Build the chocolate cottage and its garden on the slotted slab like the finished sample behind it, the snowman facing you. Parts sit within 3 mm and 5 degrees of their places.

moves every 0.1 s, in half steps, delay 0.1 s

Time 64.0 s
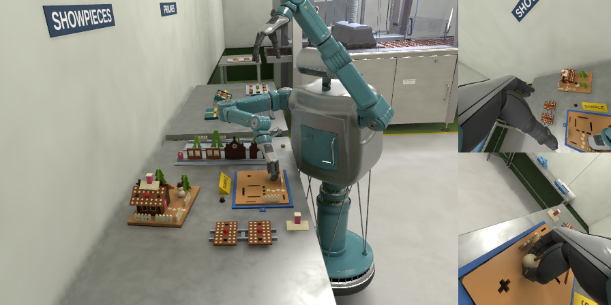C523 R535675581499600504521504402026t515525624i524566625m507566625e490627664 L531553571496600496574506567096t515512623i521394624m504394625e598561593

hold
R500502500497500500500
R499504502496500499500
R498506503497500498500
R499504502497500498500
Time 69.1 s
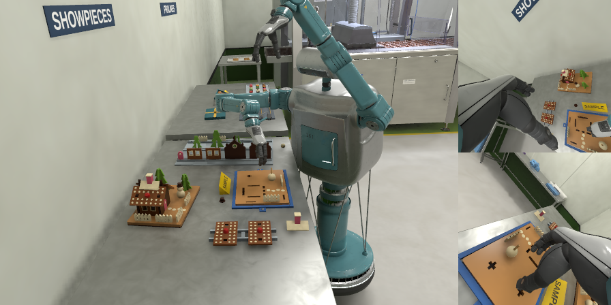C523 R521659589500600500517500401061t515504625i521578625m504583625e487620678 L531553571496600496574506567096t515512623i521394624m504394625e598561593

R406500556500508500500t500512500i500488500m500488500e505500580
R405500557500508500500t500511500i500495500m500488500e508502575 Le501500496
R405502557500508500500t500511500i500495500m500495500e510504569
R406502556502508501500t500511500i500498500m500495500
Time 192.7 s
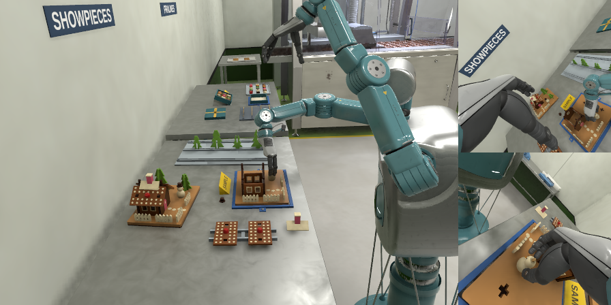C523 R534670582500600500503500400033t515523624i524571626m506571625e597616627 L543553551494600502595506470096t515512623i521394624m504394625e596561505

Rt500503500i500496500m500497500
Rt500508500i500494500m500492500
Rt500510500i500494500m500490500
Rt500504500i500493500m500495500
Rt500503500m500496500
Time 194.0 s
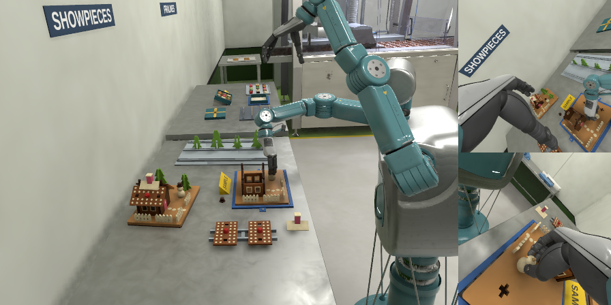C523 R534670582500600500503500400016t515531624i524563626m506561625e597617627 L543553551494600502595506470096t515512623i521394624m504394625e596561505

R500500500503488501500
R499500498504486500500
R500500500504488500500t500505499i500497499
Rt500502500i500499500m500499500
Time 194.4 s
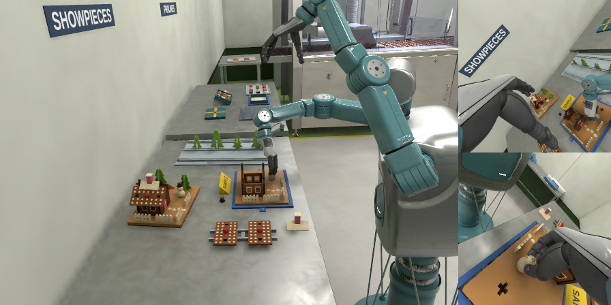C523 R534670582500600502511502401016t515531624i524563626m506561625e595617625 L543553551494600502595506470096t515512623i521394624m504394625e596561505

Rt500499500i500501500m500501500
Rt500499500i500502500m500502500
Rt500498500i500502500m500502500
Rt500498500i500503500m500503500
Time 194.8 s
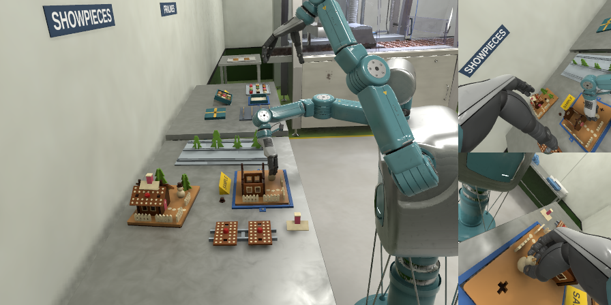C523 R534670582500600503513503401019t515530624i524565626m506563625e595617624 L543553551494600502595506470096t515512623i521394624m504394625e596561505

Rt500494500i500506500m500507500
Rt500494500m500507500
hold
hold
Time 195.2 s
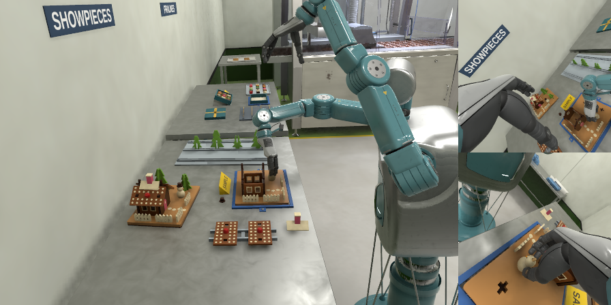C523 R534670582500600503513503401032t515524624i524571626m506570625e595617624 L543553551494600502595506470096t515512623i521394624m504394625e596561505

hold
Rt500499500
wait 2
R500496500e497490497
R500490500
R499472498
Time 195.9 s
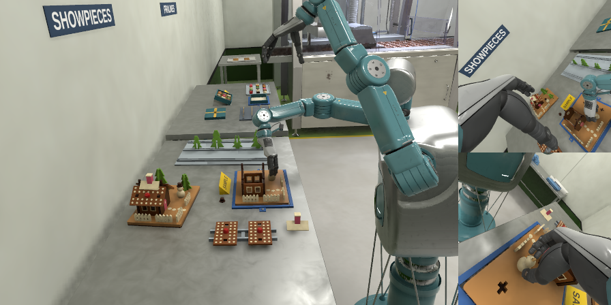C523 R534669582500600503513503401033t515522624i524571626m506571625e595616624 L543553551494600502595506470096t515512623i521394624m504394625e596561505

R500452500
R500426500
R500406500
R499394498e498444481
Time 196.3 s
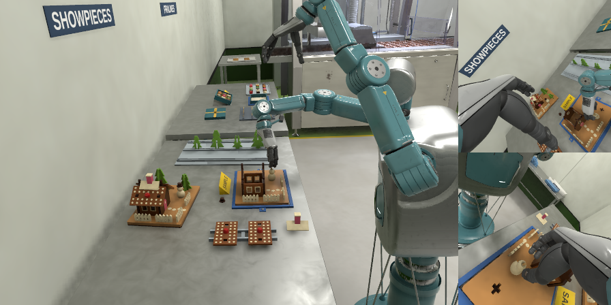C523 R534657582500600503513503401033t515522624i524571626m506571625e595611624 L543553551494600502595506470096t515512623i521394624m504394625e596561505

R500396500
R502412499
R500436500
R500462500
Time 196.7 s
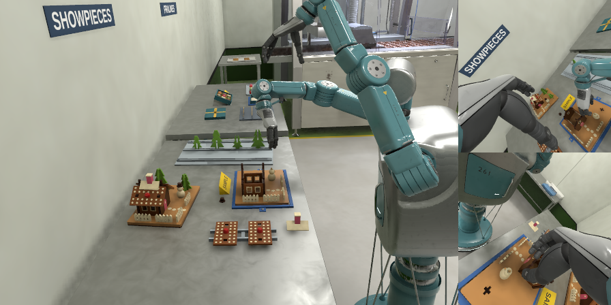C523 R534638582500600503513503401033t515522624i524571626m506571625e595601620 L543553551494600502595506470096t515512623i521394624m504394625e596561505

R500482500
hold
hold
hold
B502502505
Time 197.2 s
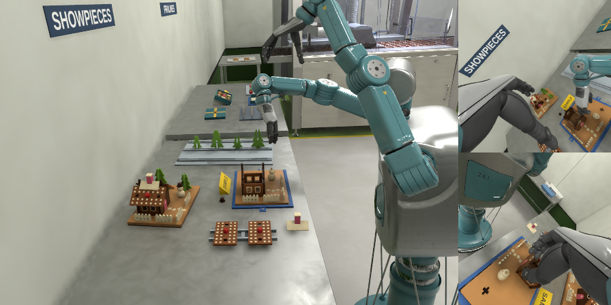C523 R534634582500600503513503401033t515522624i524571626m506571625e595599618 L543553551494600502595506470096t515512623i521394624m504394625e596561505

B506507518
B511514535
R496502495502498499500 B515521551
B517525559
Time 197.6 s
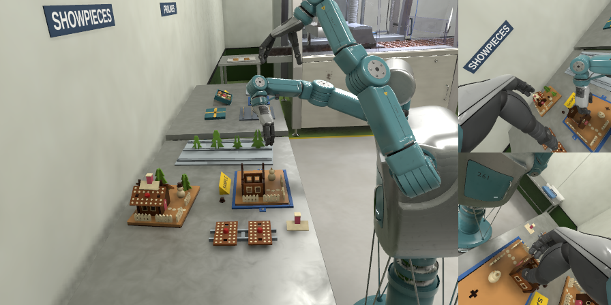C523 R526634570500600502520502402033t515522624i524571626m506571625e580599607 L537553540494600501597506477096t515512623i521394624m504394625e592561495

B518526560
B516523553
B512517540
B506509522
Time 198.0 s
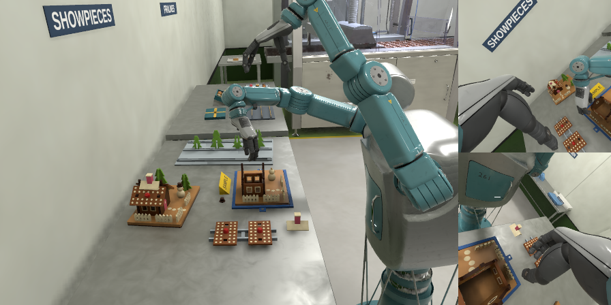C523 R508634537499600503537503407033t515522624i524571626m506571625e557599585 L524553509494600501600506493096t515512623i521394624m504394625e587561476

hold
hold
hold
hold
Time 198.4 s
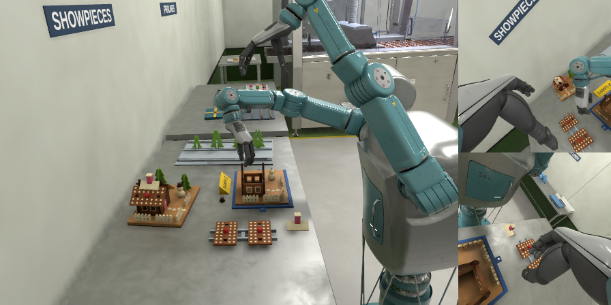C523 R507634533499600503539503408033t515522624i524571626m506571625e555599583 L524553506494600500600506496096t515512623i521394624m504394625e587561475

hold
hold
hold
R498502500t500501500i500498500
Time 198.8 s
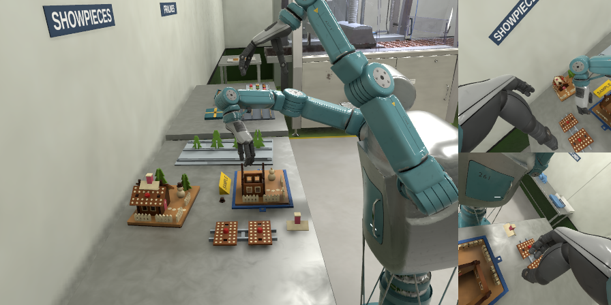C523 R507634533499600503539503408033t515522624i524571626m506571625e556599584 L523553506494600500600506496096t515512623i521394624m504394625e587561475

R496504503500504500500t501505499i500496499m500498499
R491514506500510500500t500502500i500497500m500498500
R485524510500518500500m500499500
R478538516498528500500t500504500i500498500m500498500
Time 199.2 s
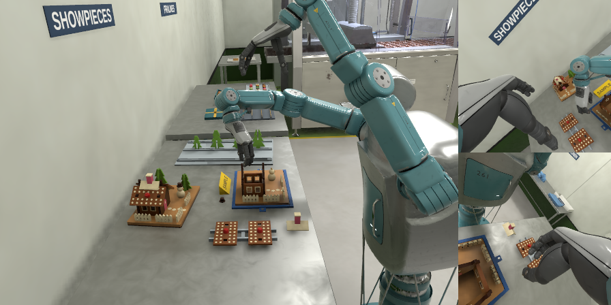C523 R506635533499600503536503407028t515525624i524568625m506570625e555600584 L523553505494600500600506496096t515512623i521394624m504394625e587561475

R471548519498534500500t500499500i500499500m501500500
R467554521498538500500t500503499i500497499m500498499
R465556522498540500500t500499500i500501500m500499500
R467556523498540500500i500501500e509518529
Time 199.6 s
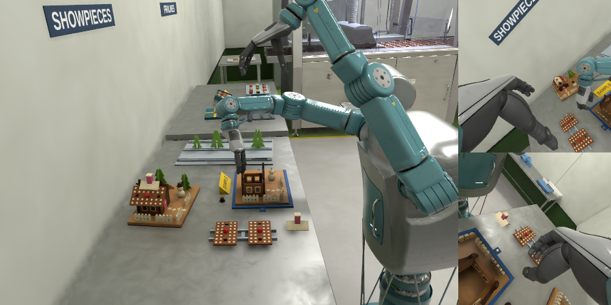C523 R501645537500600502514502401026t515526624i524566625m506568625e556605590 L523553506494600500600506496096t515512623i521394624m504394625e587561475

R467556523498540500500
R467556521500540502500
R465556522500540502500
R465556524498540500500
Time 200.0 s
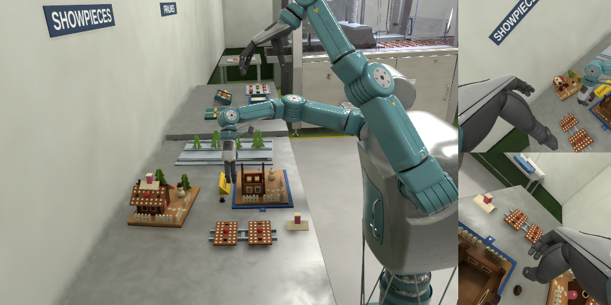C523 R494656542500600501485501401026t515526624i524567625m506568625e558609596 L523553506494600500600506496096t515512623i521394624m504394625e587561475

R467556521498540500500
R469554519498536502500e504514510
R471552519498532502500 Le500500500
R478542516500524500500
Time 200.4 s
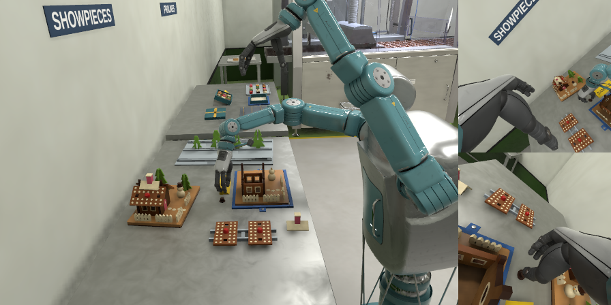C523 R486669547500600500456500410026t515526624i524567625m506568625e558614598 L523553505494600500600506496096t515512623i521394624m504394625e587561475

R485532510500516500500
R494518503500508500500
R498508500
R500502500
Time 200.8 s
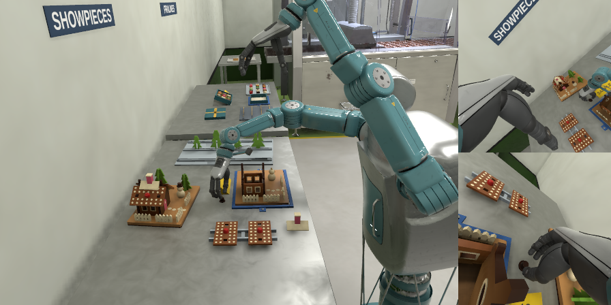C523 R483675549500600500447500415026t515526624i524567625m506568625e558616598 L523553505494600500600506496096t515512623i521394624m504394625e587561475

hold
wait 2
R500500500
R500502500
R500508500500502500500
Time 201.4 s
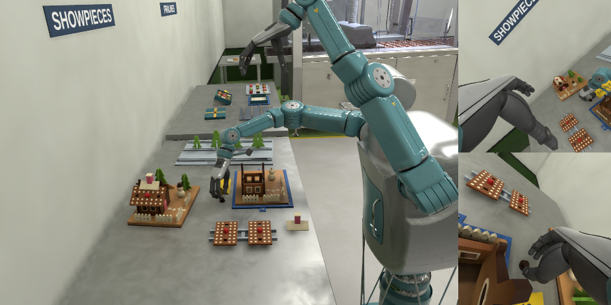C523 R483675549500600500447500415026t515526624i524567625m506568625e558616598 L523553505494600500600506496096t515512623i521394624m504394625e587561475

R500516500
R500520500
R500520500
R500514498
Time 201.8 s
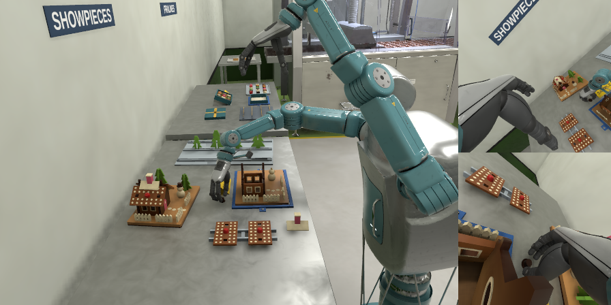C523 R483679549500600500446500416026t515526624i524567625m506568625e558617598 L523553506494600500600506496096t515512623i521394624m504394625e587561475

R500508498
hold
hold
Rt500501500i500498500m500498500
Rt500507500i500492500m500492500
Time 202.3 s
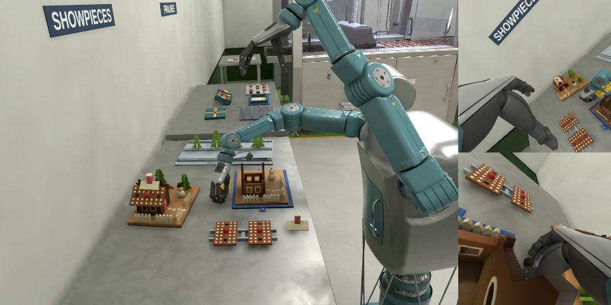C523 R483680548500600500446500416026t515526624i524567625m506568625e558618598 L523553506494600500600506496096t515512623i521394624m504394625e587561475

Ri500494500m500495500
Rt500504499i500498499m500499499
Rt500499500i500498500m500499500
Rt500502500i500496500m500496500
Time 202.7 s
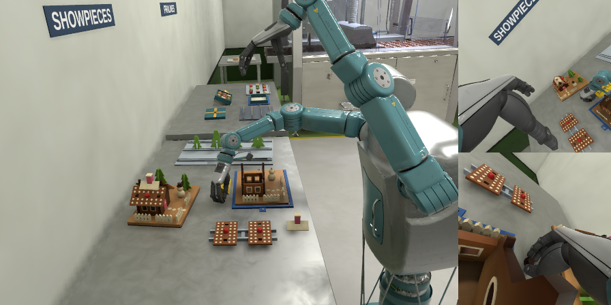C523 R483680548500600500446500416015t515532624i524562625m506563625e558618598 L523553506494600500600506496096t515512623i521394624m504394625e587561475

Rt500502501i500497501m500496501
Ri500497500m500496500
Rt500499500i500499500m501500500
Rt500503499i499498499m500498499
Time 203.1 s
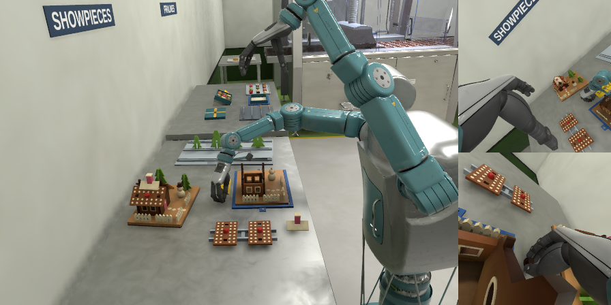C523 R483680548500600500446500416011t515532625i524558626m506560626e558618598 L523553505494600500600506496096t515512623i521394624m504394625e587561475

Rt501508498i499497499m500497498
Rt501510497i499496498m499495498
hold
R500498500i499495499m500494498
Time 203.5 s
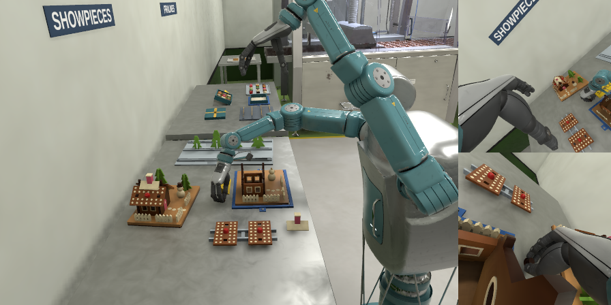C523 R483680548500600500446500416009t516534624i523557625m506560625e558618598 L523553505494600500600506496096t515512623i521394624m504394625e587561475

R500496500t500505499i500497500m500495498
R500490500
R500482500
R500478500
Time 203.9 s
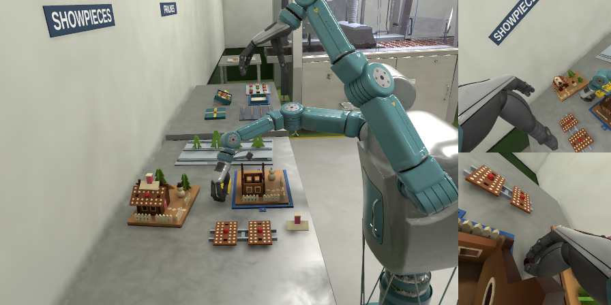C523 R483679548500600500446500416009t515533624i524557625m506559626e558618598 L523553506494600500600506496096t515512623i521394624m504394625e587561475

R500480500
R500488500
R500494500
hold
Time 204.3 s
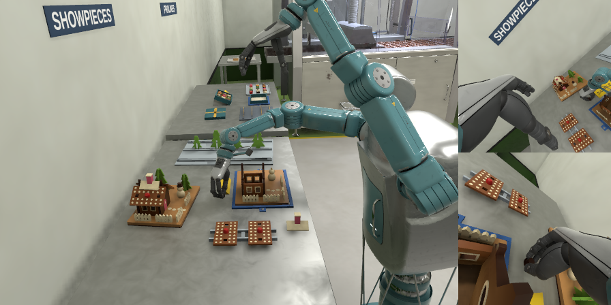C523 R483675548500600500446500416009t515533624i524557625m506559626e558616599 L523553505494600500600506496096t515512623i521394624m504394625e587561475

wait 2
R500498500
R500492500
R500480500e502484500
R500466500e502476500
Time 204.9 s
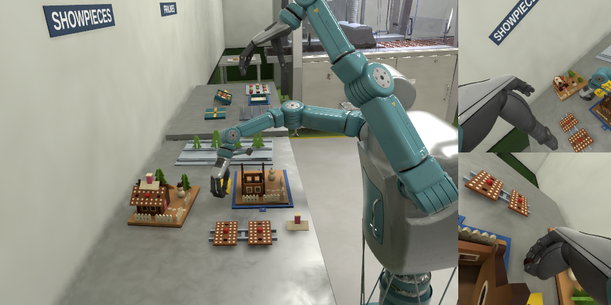C523 R483674548500600500446500416009t515533624i524557625m506559626e558616599 L523553506494600500600506496096t515512623i521394624m504394625e587561475

R500448500e504472499 Le500500500
R500432500e504468499
R500422500e506464497 Le505498503
R500420500e505464495
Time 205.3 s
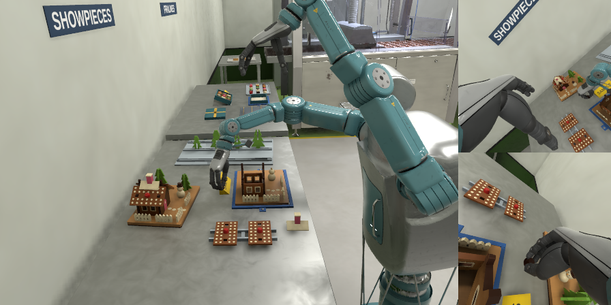C523 R483664549500600500446500416009t515533624i524557625m506559626e559610599 L523553506494600500600506496096t515512623i521394624m504394625e586561474

R502420502e505464495 Le505498505
R507424505500498500500e508466497
R518436513498492500500e514472510
R534452523498484500500
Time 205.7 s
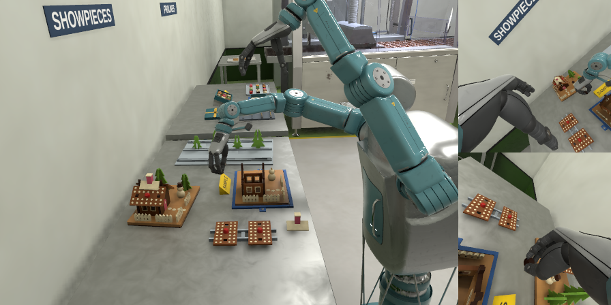C523 R484648549500600500446500416009t515533624i524557625m506559626e560603598 L523553505494600500600506496096t515512623i521394624m504394625e587561475

R554474536498476502500
R572490547496468503500
R584502557496462503500t501507498
R588508559496460501500t501508498i499497499m500494498e553516568
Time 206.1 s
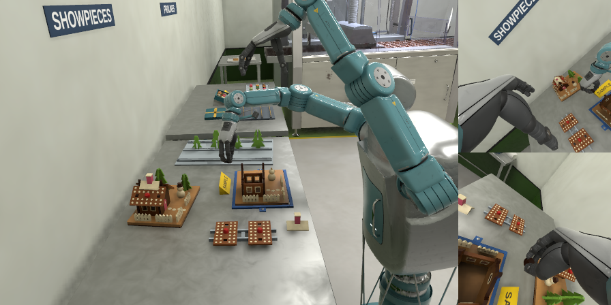C523 R494641556499600498460498408009t515533624i524557625m506559626e567601607 L523553505494600500600506496096t515512623i521394624m504394625e588561475

R590510559498460500500t501509497m499494497
R590508559498460500500i499496498
R591508560496460501500
R589510561496460501500
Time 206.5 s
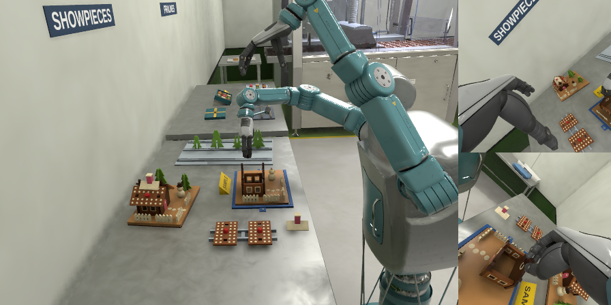C523 R513642567498600496488496401008t515534624i524557625m506559626e578605621 L523553505494600500600506496096t515512623i521394624m504394625e587561475

R584518556496462501500m500494497
R572526547498466500500e548516533
R552542534498476500500
R534556521500484500500
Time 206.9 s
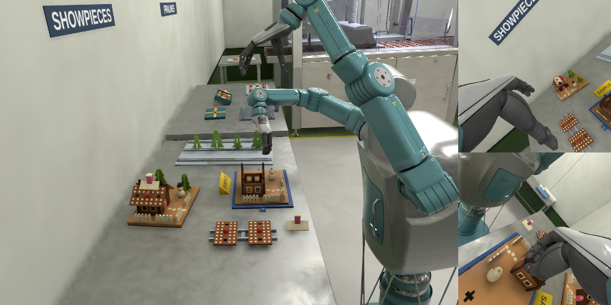C523 R530646579497600492514493401008t515534624i524556625m506559625e590610629 L523553506494600500600506496096t515512623i521394624m504394625e587561475

R516566512t501505499i500498500m500495498
R505562505
R500546500
R500528500
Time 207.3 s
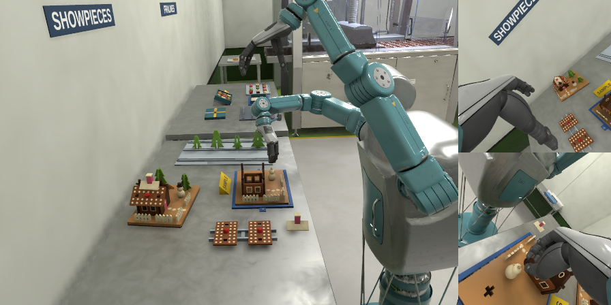C523 R535658582498600492521493403009t516533624i524557625m506559625e593614632 L523553506494600500600506496096t515512623i521394624m504394625e587561475

R500514500
hold
hold
hold
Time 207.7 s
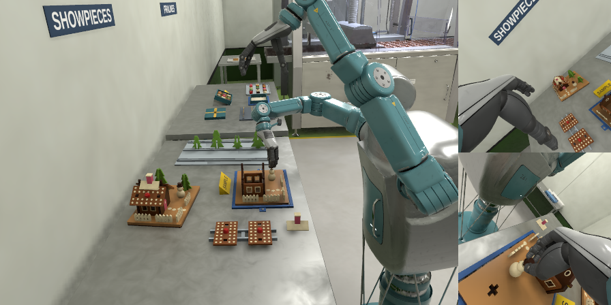C523 R535662582498600492521493402009t516533624i524557625m506559625e593616632 L523553505494600500600506496096t515512623i521394624m504394625e587561475

R500502500
hold
R502504502
R502506502
R500508500
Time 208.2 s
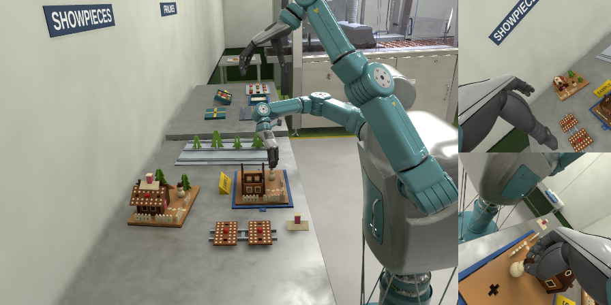C523 R535662582498600492521493402009t516533624i524557625m506559625e593616632 L523553505494600500600506496096t515512623i521394624m504394625e587561475

R500508500
R500506500
R500504500
hold
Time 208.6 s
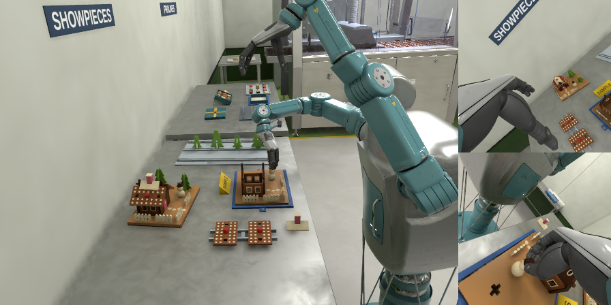C523 R535664582498600492521493402009t516533624i524557625m506559625e593616632 L523553506494600500600506496096t515512623i521394624m504394625e587561475

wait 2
R500502500
R500504500
R500504500
Rt500505499i499498499m500497498
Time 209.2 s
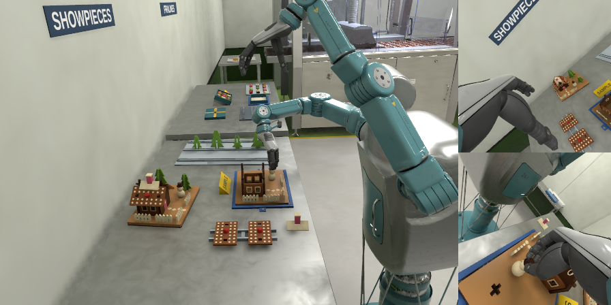C523 R535665582498600492521493403009t516533624i524557625m506559625e593617632 L523553505494600500600506496096t515512623i521394624m504394625e587561475

R500502500t500502500i500499500m500499500
Rt500499500i500501500m500501500
Rt500499500i500502500m500501500
Rt500498500i500502500m500502500
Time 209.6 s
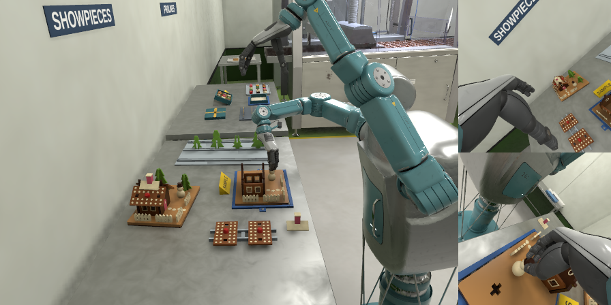C523 R535665582498600492521493402011t515533624i524557626m506560626e593617632 L523553505494600500600506496096t515512623i521394624m504394625e587561475

Rt500497500i500503500m500503500
Rt500494500i500507500m500506500
Rt500494500i500508500m500506500
Rt500497500
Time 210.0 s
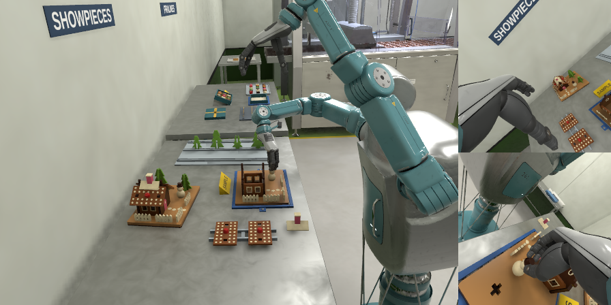C523 R535665582498600492521493402017t515529624i524561626m506563625e593617632 L523553505494600500600506496096t515512623i521394624m504394625e587561475

hold
hold
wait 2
R500498500
R500492500
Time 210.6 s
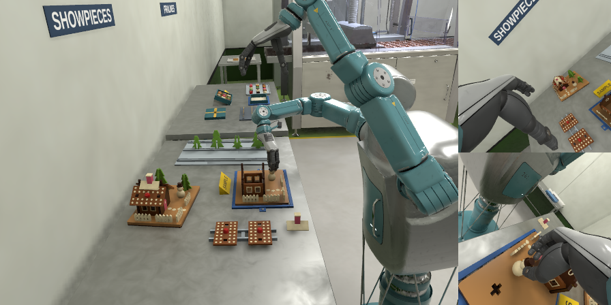C523 R535665582498600492521493402025t515526624i524567626m506567626e593617632 L523553505494600500600506496096t515512623i521394624m504394625e587561475

R500478502
R501462504e498484498
R501440506e500476498
R501424506e499474496
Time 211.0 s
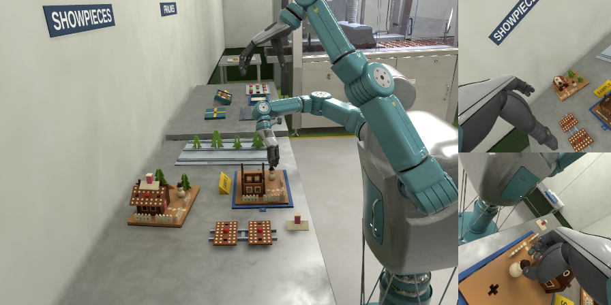C523 R535659582498600492521493402025t515526624i524567626m506567626e593615632 L523553506494600500600506496096t515512623i521394624m504394625e587561475

R501416504e497476494
R500418502500502498500t500501500i500499500m500499500e495476493 Le498500498
R495432493500506498500e493476493
R489450480500514498500
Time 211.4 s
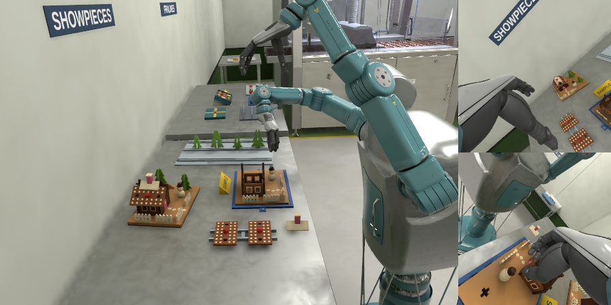C523 R535642583498600492520493402024t515527624i524567626m506567626e593610631 L523553506494600500600506496096t515512623i521394624m504394625e588561475

R480476461500524498500
R473498446500532498500
R467512434500536500500
R465518431500538500500
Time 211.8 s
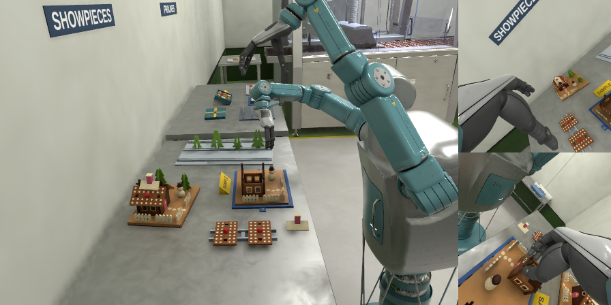C523 R530638574498600493502493400023t515527624i524566626m506566626e591607629 L523553506494600500600506496096t515512623i521394624m504394625e587561475

R464520429500540498500e482488487
R466522428500540498500e479484483
R466522428500540500500e474482480
R464522429500540500500
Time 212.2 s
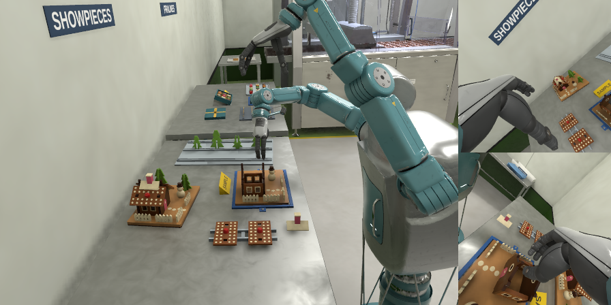C523 R523642559498600494474494404023t515527624i524566626m506566626e586605626 L523553505494600500600506496096t515512623i521394624m504394625e587561475

R464520429500540500500
R464520429500540498500
R464522429502540498500
R464522429502542500500e461458445
